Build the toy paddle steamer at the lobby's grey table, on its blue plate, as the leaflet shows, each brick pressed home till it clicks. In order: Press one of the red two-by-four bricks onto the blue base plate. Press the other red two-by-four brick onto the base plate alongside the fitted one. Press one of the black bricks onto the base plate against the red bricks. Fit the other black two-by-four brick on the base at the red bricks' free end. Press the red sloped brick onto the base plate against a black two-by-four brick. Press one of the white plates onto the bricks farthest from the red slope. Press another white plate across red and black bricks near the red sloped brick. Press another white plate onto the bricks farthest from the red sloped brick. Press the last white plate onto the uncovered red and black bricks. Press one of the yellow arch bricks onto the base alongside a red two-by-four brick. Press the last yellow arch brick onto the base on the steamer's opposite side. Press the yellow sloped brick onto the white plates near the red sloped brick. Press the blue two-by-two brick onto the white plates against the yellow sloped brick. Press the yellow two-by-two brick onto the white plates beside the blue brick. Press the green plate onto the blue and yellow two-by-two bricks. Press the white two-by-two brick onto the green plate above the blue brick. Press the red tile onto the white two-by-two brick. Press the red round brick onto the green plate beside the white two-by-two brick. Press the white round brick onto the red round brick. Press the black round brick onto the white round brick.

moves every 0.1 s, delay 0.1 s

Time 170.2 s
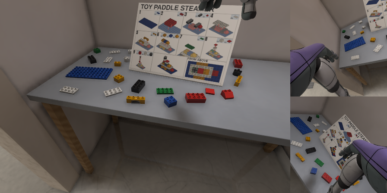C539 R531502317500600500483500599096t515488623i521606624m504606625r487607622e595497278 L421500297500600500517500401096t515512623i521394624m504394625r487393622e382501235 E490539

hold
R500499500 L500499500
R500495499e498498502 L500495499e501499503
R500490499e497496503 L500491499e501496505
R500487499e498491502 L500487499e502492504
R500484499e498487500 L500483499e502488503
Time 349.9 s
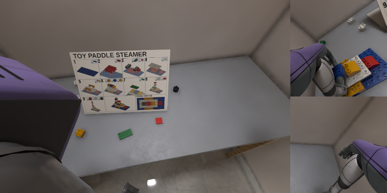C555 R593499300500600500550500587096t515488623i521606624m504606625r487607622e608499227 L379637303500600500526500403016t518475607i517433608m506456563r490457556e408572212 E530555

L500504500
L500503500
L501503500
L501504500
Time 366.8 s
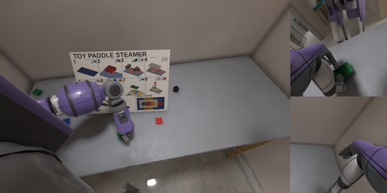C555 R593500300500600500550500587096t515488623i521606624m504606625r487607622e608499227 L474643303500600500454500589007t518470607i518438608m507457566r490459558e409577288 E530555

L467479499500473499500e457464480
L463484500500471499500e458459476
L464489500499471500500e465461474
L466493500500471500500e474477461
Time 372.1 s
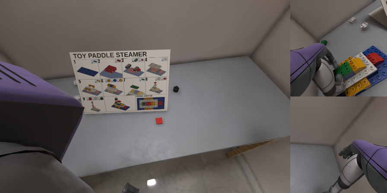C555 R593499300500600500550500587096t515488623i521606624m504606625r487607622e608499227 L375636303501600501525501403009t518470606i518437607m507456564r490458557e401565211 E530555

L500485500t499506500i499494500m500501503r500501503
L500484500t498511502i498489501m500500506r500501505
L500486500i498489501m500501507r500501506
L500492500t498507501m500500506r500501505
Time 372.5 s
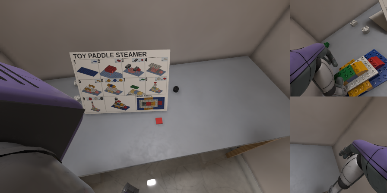C555 R593499300500600500550500587096t515488623i521606624m504606625r487607622e608499227 L375631303501600501525501403022t516479606i517428607m507456569r490459561e400562210 E530555

L500497500t499503500
Lt500501500m500500502r500500502
hold
Lr500500501
B505505500
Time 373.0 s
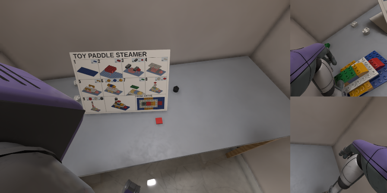C555 R593499300500600500550500587096t515488623i521606624m504606625r487607622e608499227 L375629303501600501525501403028t516483607i516423608m507457574r490459565e400561210 E530555

B515513500
Lm500500501 B525521500
B532527500
B534529500
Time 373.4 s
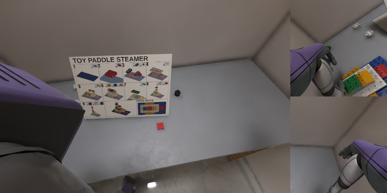C555 R593499300500600501550499587096t515488623i521606624m504606625r487607622e608499225 L375629303501600501525501403028t516483607i516423608m507457574r490460566e400561208 E530555

B533527500
B527522500
B517515500
B507506500
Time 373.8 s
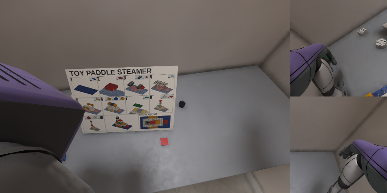C555 R593500300500600500550500587096t515488623i521606624m504606625r487607622e608499225 L375629302501600501525501403028t516483607i516423608m507457575r490460566e400561208 E530555

hold
hold
hold
hold
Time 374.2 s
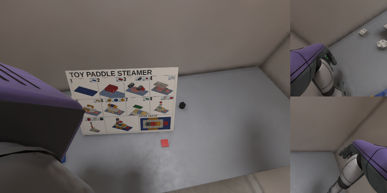C555 R593499300500600500550500587096t515488623i521606624m504606625r487607622e608499227 L375629303501600501525501403028t516483607i516423608m507457575r490460566e400561210 E530555

hold
hold
hold
hold
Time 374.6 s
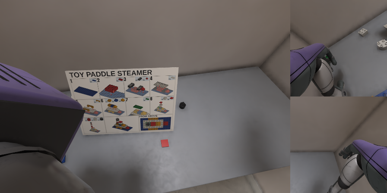C555 R593499300500600500550500587096t515488623i521606624m504606625r487607622e608499227 L375629303501600501525501403028t516483607i516423608m507457575r490460566e400561210 E530555

hold
L505502509500505500500
L510504518500511500500
L513505526500517500500
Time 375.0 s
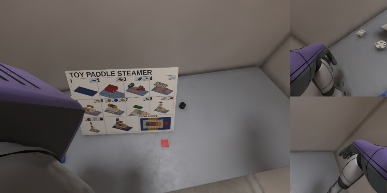C555 R593499300500600500550500587096t515488623i521606624m504606625r487607622e608499227 L377630305501600501519501402028t516483607i516423608m507457575r490460566e399561211 E530555

L515506531500522500500
L517507533500527500500
L518507533499530500500e480496543
L517507534500531501500
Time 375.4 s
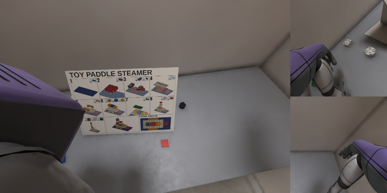C555 R593499300500600500550500587096t515488623i521606624m504606625r487607622e608499227 L383632316501600501490501400028t516483607i516423608m507457575r490460566e389558224 E530555

L517507533500531501500
L517507531500531500500
L517506533500532500500
L517506533500532500500
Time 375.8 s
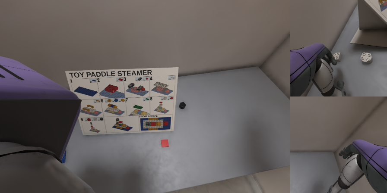C555 R593500300500600500550500587096t515488623i521606624m504606625r487607622e608499227 L390635331500600500446500416028t516483607i516423608m507457575r490460566e386561244 E530555

L518507534500531500500
L517507532500526501500
L516505530500522501500
L513504523500517500500
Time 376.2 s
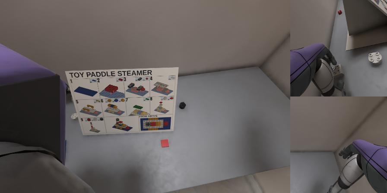C555 R593500300500600500550500587096t515488623i521606624m504606625r487607622e608499227 L399639347500600499413500451028t516483607i516423608m507457575r490460566e389564269 E530555

L509503517501511500500
L505502510
L502500503500501500500
L500500500
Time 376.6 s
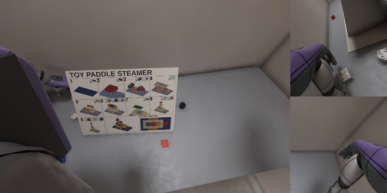C555 R593500300500600500550500587096t515488623i521606624m504606625r487607622e608499227 L402640353500600500407500463028t516483607i516423608m507457575r490460566e395565282 E530555

hold
hold
L501514500500500501500t501496500i501503500
L501526500t501494500i501505500
L501523500t501495499i501505500
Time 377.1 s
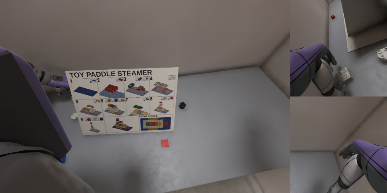C555 R593500300500600500550500587096t515488623i521606624m504606625r487607622e608499227 L402642353500600500407500464027t516483607i516424608m507457575r490460566e396566283 E530555

L500512500i500505500
L500505500i500505500
L500502500t500499500i500505500
Lt500504500i501505500
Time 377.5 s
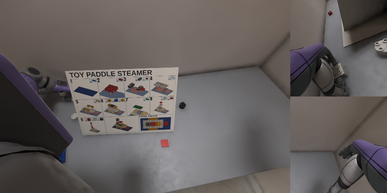C555 R593500300500600500550500587096t515488623i521606624m504606625r487607622e608499227 L402649353500600500407500464019t517477606i517430608m507457575r490460566e400569285 E530555

Li500503500
Lt500496499i500503498m500500499r500500499
Lt500490498i501506497m500500497r500500497
Lt501487497i502509496
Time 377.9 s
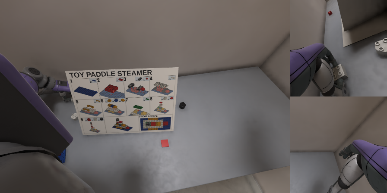C555 R593500300500600500550500587096t515488623i521606624m504606625r487607622e608499227 L402649353499600500407499464020t517481606i517434608m507457575r490460566e400569286 E530555

Lm500500497r500500497
Lt501489497i502512495m500500497r500500497
Lm500500497
L499499500m500500497r500500497
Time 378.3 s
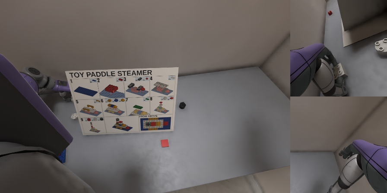C555 R593500300500600500550500587096t515488623i521606624m504606625r487607622e608499227 L402649353499600500407499464016t517476607i518434608m507457570r490460562e400569286 E530555

L499491499500498500500
L499482497501494500500m500500497r500499497
L498477491501486500500
L497476483500478500500m500500497r500499498
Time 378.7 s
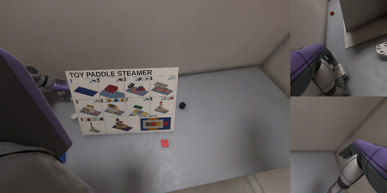C555 R593500300500600500550500587096t515488623i521606624m504606625r487607622e608499227 L402645352499600500408499460015t518475607i517434608m507457567r490459559e396568281 E530555

L496479476500473499500e474483448
L494484472500470499500m500499498r500499499
L493488470500469499500
L493490471500468499500
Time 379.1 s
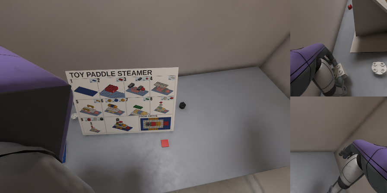C555 R593500300500600500550500587096t515488623i521606624m504606625r487607622e608499227 L400636343499600500430499429016t518475607i517434608m507456564r490458557e386561260 E530555

L494493473500469500500
L495494472500469500500e504498456
L495495474501469499500e516515455
L494496474501468499500e526526455
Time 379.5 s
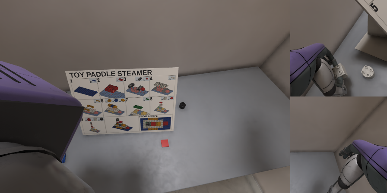C555 R593500300500600500550500587096t515488623i521606624m504606625r487607622e608499227 L397633332499600500464499407016t518475607i517434608m507456564r490458556e384556240 E530555

L494497476500468500500
L494498476500469500500
L494497476500468500500
L494498476499469500500
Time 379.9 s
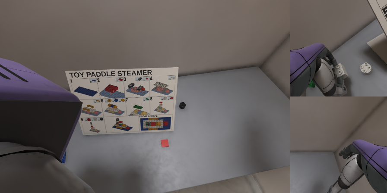C555 R593500300500600500550500587096t515488623i521606624m504606625r487607622e608499227 L395631321500600501511501401016t518475607i517434608m507456563r490458556e397569222 E530555

L495498475499469500500e528515483
L495498475500469500500e515503485
L494498475500469500500e506497489
L494498474499468500500e501495492
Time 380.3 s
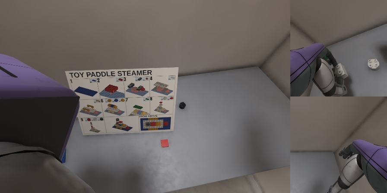C555 R593500300500600500550500587096t515488623i521606624m504606625r487607622e608499227 L392629309500600501560501420016t518475607i517434608m507456563r490458556e410576214 E530555

L494497474500468500500e497493495
L494497474500469500500e494492496
L494497472500469500500t499490496m500499499r500499499e491490499
L494497472500469500500e489489499
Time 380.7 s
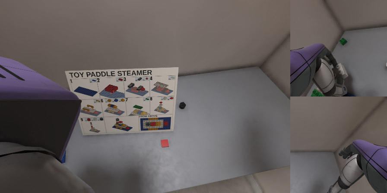C555 R593500300500600500550500587096t515488623i521606624m504606625r487607622e608499227 L389628298500600501590501456016t518475607i517434608m507456563r490458556e409573210 E530555

L493499470499469499500e487488500
L492500469499469499500e489489500
L493502470500472500500e495492497
L494505474500478500500e498494496
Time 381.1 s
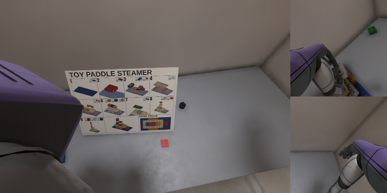C555 R593499300500600500550500587096t515488623i521606624m504606625r487607622e608499227 L386627284500600501600500502016t517475607i517433608m507455563r490457555e405568210 E530555

L496510482499485499500e499498499
L498512492499491499500e497500503
L499509498e497500504
Le498499501
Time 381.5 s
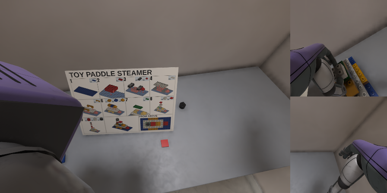C555 R593499300500600500550500587096t515488623i521606624m504606625r487607622e608499227 L385630276500600500596500527016t517475607i517433608m507455563r490457555e404566209 E530555

hold
hold
L499502499501499500500
L499504499501498499500
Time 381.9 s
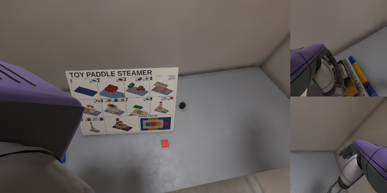C555 R593500300500600500550500587096t515488623i521606624m504606625r487607622e608499227 L384632276500600500596500527016t517475607i517433608m507455563r490457555e404566210 E530555

L499504499
L500503500
L500502500
L500502500
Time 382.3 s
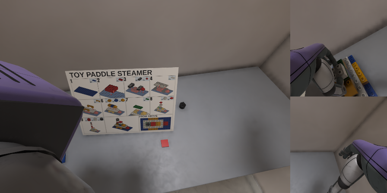C555 R593500300500600500550500587096t515488623i521606624m504606625r487607622e608499227 L384633276501600501596499529016t517475607i517433608m507455563r490457555e405567209 E530555

L500504500
L500505500
L500507499
L500509499
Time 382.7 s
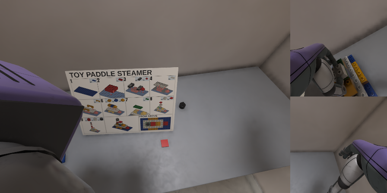C555 R593500300500600500550500587096t515488623i521606624m504606625r487607622e608499227 L384634276500600501596499529016t517475607i517433608m507455563r490457555e405567210 E530555

hold
L501506499t500490496i502511496
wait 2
L500502500t500495498i501506498
L500499500t500500501i500501500
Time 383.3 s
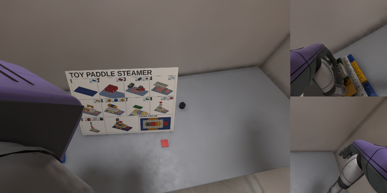C555 R593500300500600500550500587096t515488623i521606624m504606625r487607622e608499227 L384635276500600501596499529016t517475606i518433608m507455563r490457555e405568209 E530555

L500499501500500499500t500501500i500499500
Lt500502500i500498500
Lt499503500i499498500
L500498500t499504500i499498499
